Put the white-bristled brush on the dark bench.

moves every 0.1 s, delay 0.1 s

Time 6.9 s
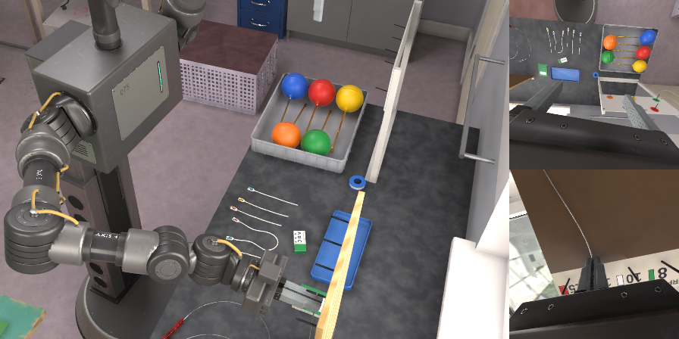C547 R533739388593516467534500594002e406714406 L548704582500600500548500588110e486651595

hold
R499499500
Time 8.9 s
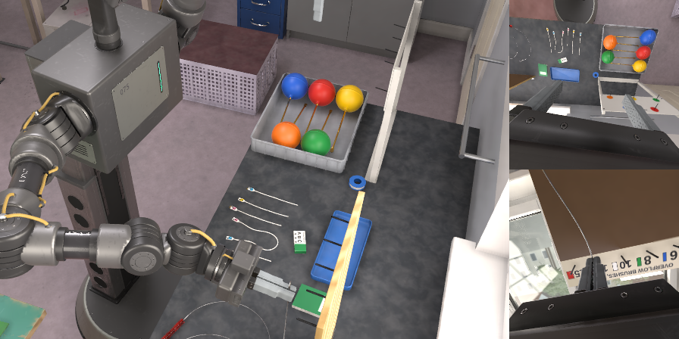C547 R521737392593516467534500594001e394715404 L548704582500600500548500588110e486651595

hold
hold
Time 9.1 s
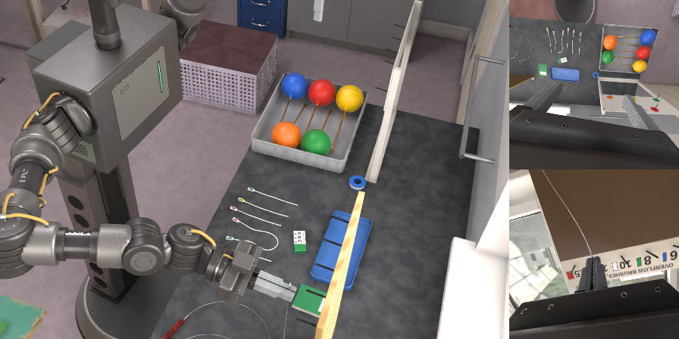C547 R521737392593517467534500594001e394715404 L548704582500600500548500588110e486651595

hold
hold
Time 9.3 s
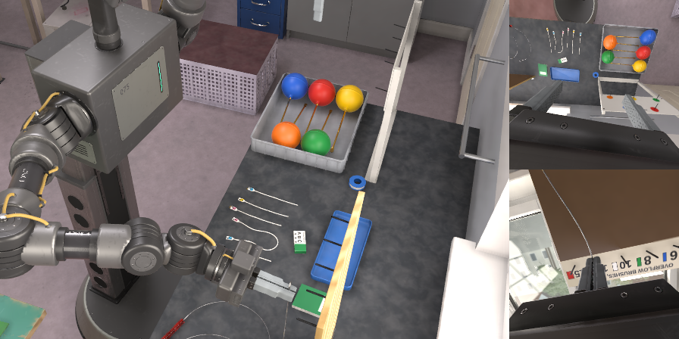C547 R521737392593516467534500594001e394715404 L548704582500600500548500588110e486651595

hold
hold
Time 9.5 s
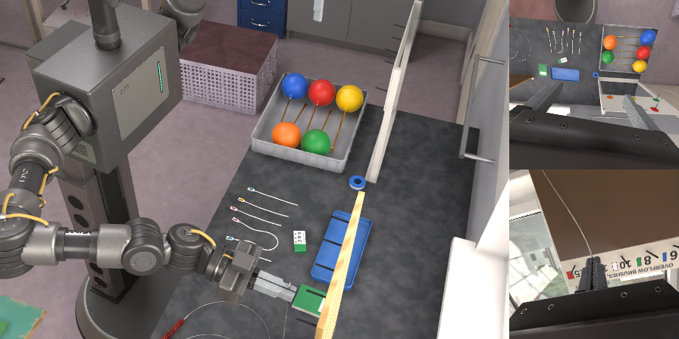C547 R521737392593516467534500594001e394715404 L548704582500600500548500588110e486651595

hold
hold
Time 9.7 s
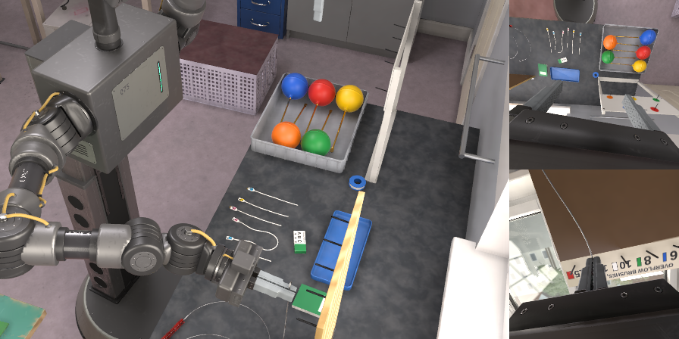C547 R521737392593517467534500594001e394715404 L548704582500600500548500588110e486651595

hold
hold
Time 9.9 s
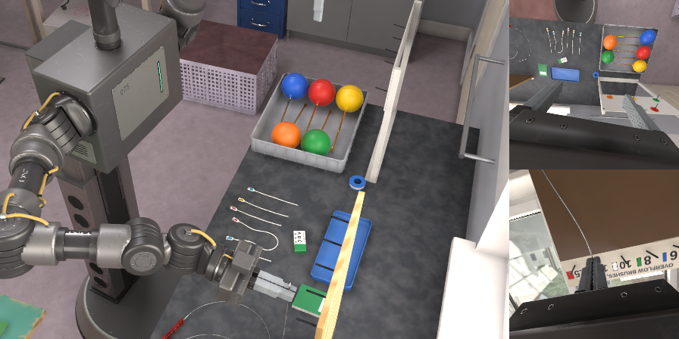C547 R521737392593516467534500594001e394715404 L548704582500600500548500588110e486651595

hold
R495501502500496502500e493497500
R491502504501492505500e488496500
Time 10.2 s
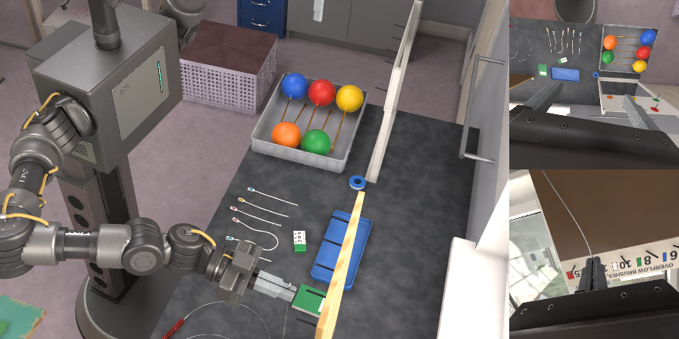C547 R521737392593516467534500594001e394715404 L548704582500600500548500588110e486651595

R490502506502488508500e487493501
R492504507503486510500e491494501
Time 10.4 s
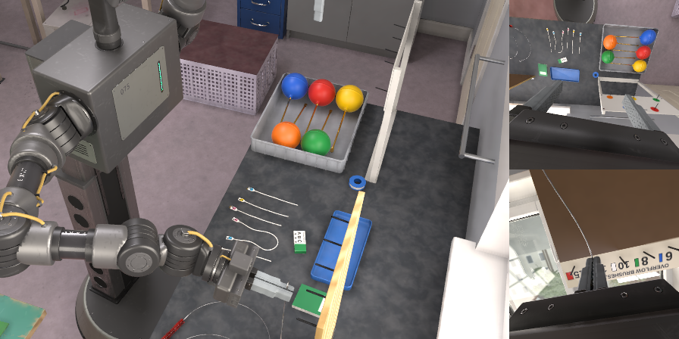C547 R519737393594520472529501596001e391714404 L549704582500600500548500588110e486651594

R494505507502485512500e496492502
R497507508501484513500
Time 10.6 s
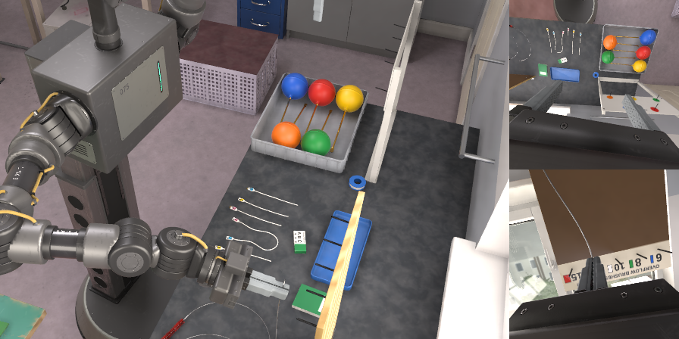C547 R517738394595526481519500598001e389713404 L548704582500600500548500588110e486651594

R499507508500484513500
R500508508500484512500
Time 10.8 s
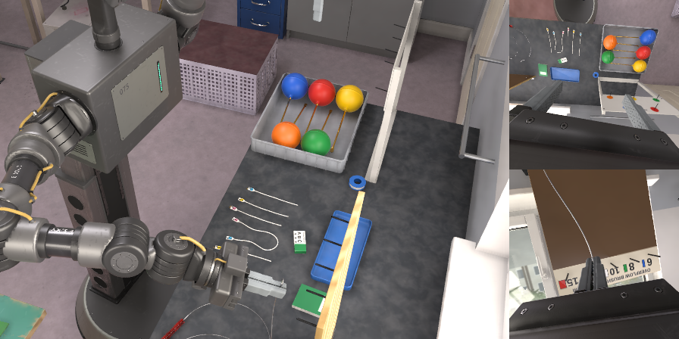C547 R517739395593535492508501600001e389711405 L548704582500600500548500588110e486651594

R500507508500484512500
R500508508499484512500
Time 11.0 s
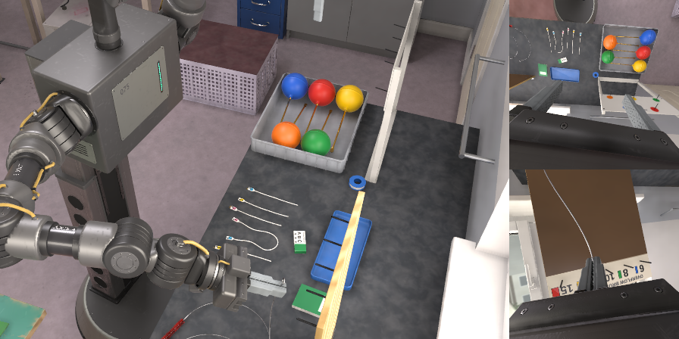C547 R517741397590543503497501600001e391709405 L548704582500600500548500588110e486651594

R500508509498485512500
R501510509497485512500
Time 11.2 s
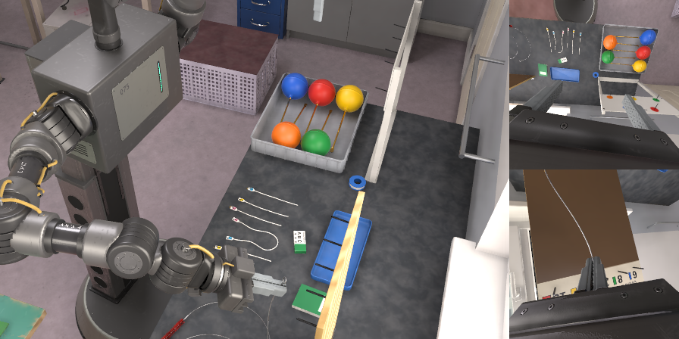C547 R517742399585550513485501599001e395707406 L548704582500600500548500588110e486651594

R502510510497484512500
R502510510496484512500
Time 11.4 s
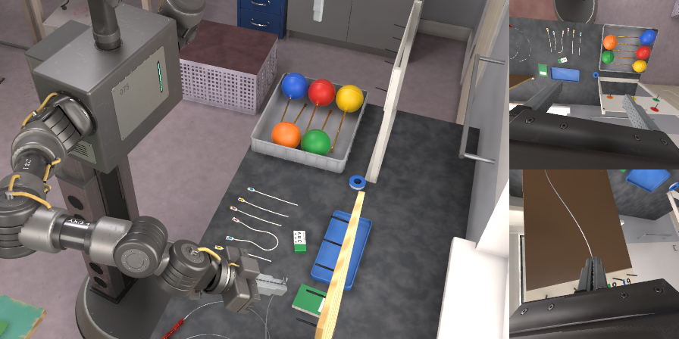C547 R517744400579558520474501597001e400704408 L548704582500600500548500588110e486651594

R501510510495484512500
R501510510494485512500e536492514
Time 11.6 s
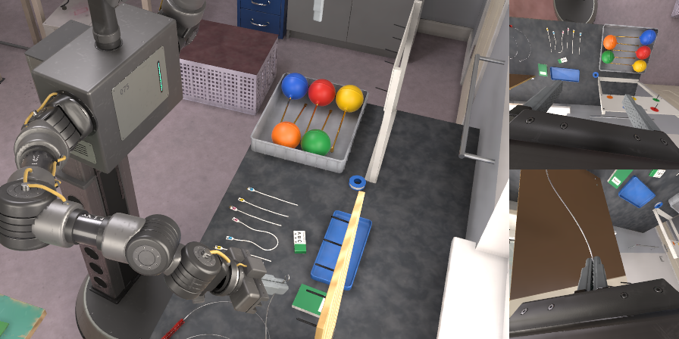C547 R517747402571565528463501593001e406702410 L548704582500600500548500588110e486651594

R501511511494485511500
R501512512494484511500
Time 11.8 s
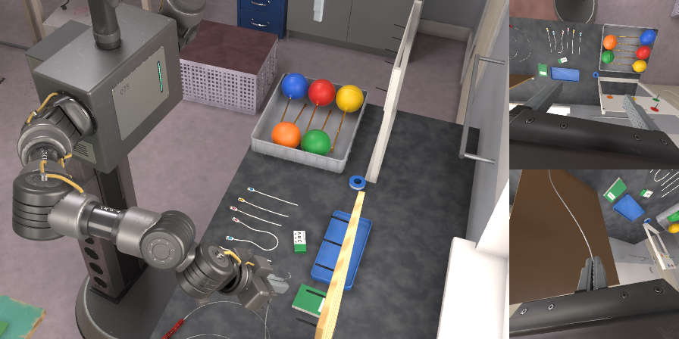C547 R517749404562571532453501588001e413700413 L548704582500600500548500588110e486651594

R501512512493484510500e539492522
R501512512492484510500e539495523
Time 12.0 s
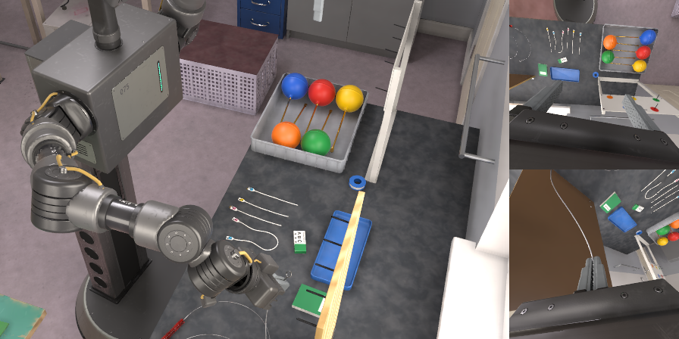C547 R517751407553577536443501582001e421698417 L548704582500600500548500588110e486651594

R501513513491485509500e537496524
R501513513491485509500
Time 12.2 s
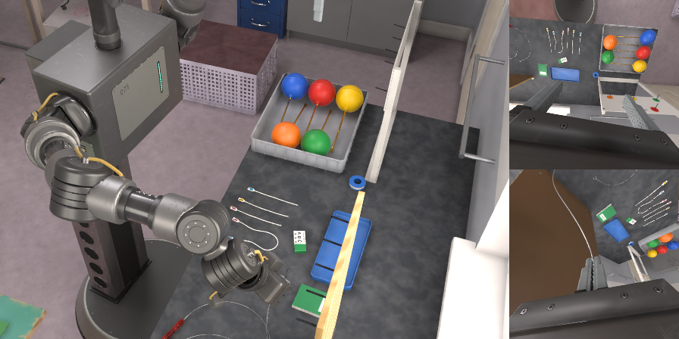C547 R517754409543582537434501575001e429697421 L548704582500600500547500588110e486651595

R501514513491485509500
R501514513490484508500
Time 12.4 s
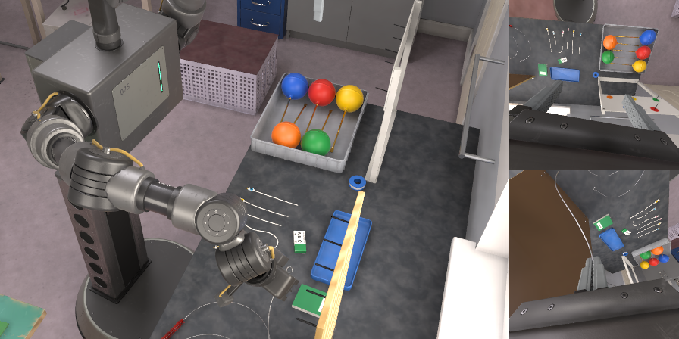C547 R518756412534587536426501568001e436696426 L548704582500600500548500588110e486651595

R500515514490484507500
R499516515490484507500e524500522
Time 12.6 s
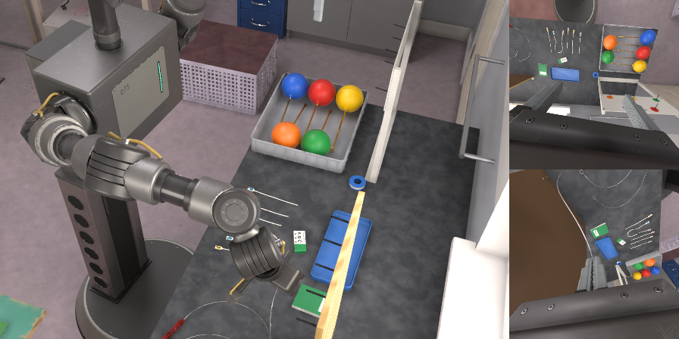C547 R518759414525591533419501559001e442695431 L548704582500600500548500588110e486651595

R500516516489485506500e523502521
R500517516489485505500e520502520
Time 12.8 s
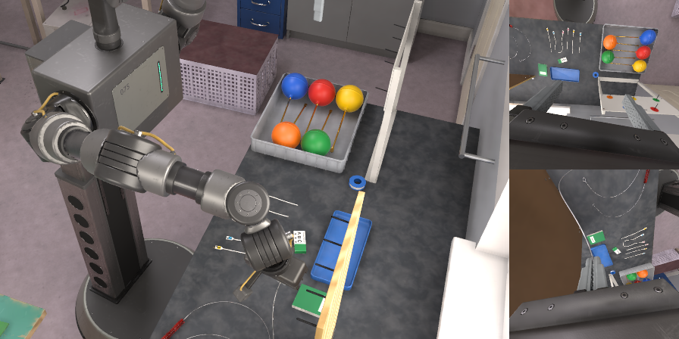C547 R518762417517594529413501549001e447695436 L548704582500600500548500588110e486651595

R500518517488484505500e515502517
R499519517488484505500e513502515
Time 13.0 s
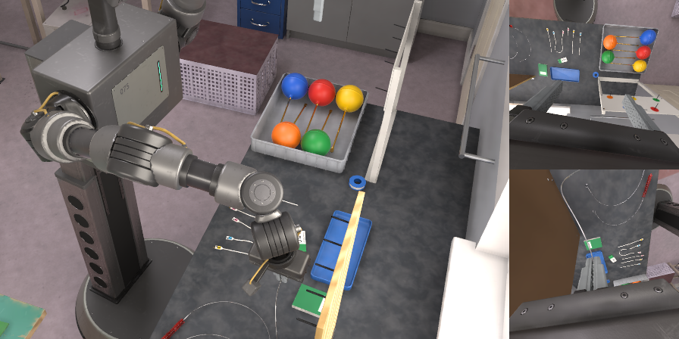C547 R518766421511597523408501539001e451696440 L548704582500600500548500588110e486651594

R499519518488484504500e509503510
R498522519488485503500e507505505
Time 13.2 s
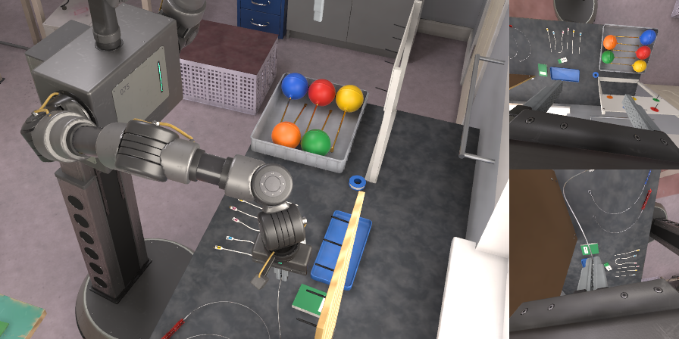C547 R518770424505599515404501528001e453696443 L548704582500600500548500588110e486651594

R498524520488485502500e504506501
R498526521488484502500
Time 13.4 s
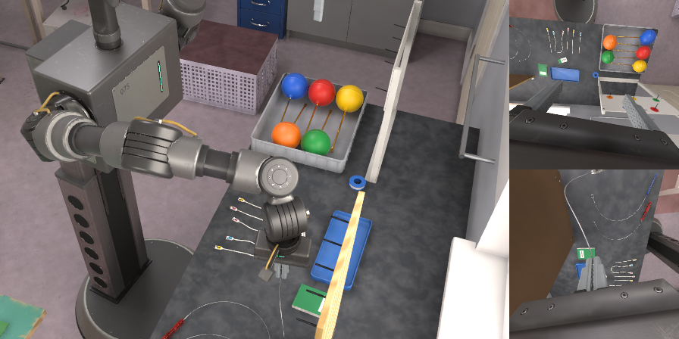C547 R518774428502600507402501518001e455697444 L548704582500600500548500588110e486651594

R498530523488484501500
R498535526488485500500e505512498
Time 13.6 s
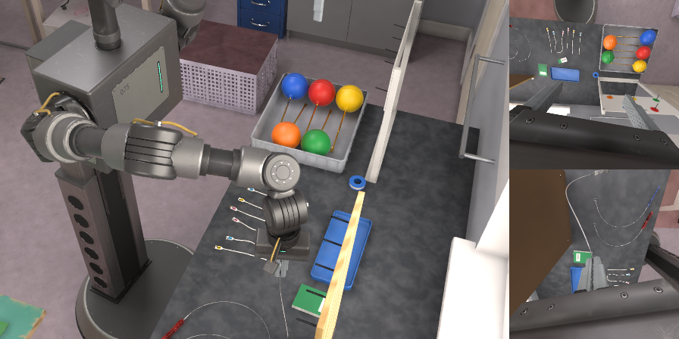C547 R517780432500600499400500506001e455698444 L548704582500600500548500588110e486651595

R497540528490488499500
R497544529493491499500
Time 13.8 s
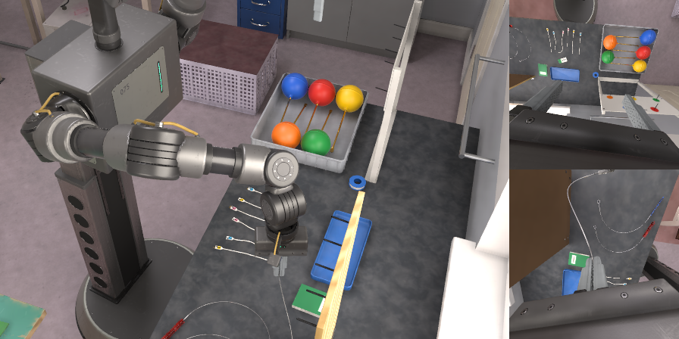C547 R517787438500600490400500495001e456700444 L548704582500600500548500588110e486651595

R496547530
R496548532
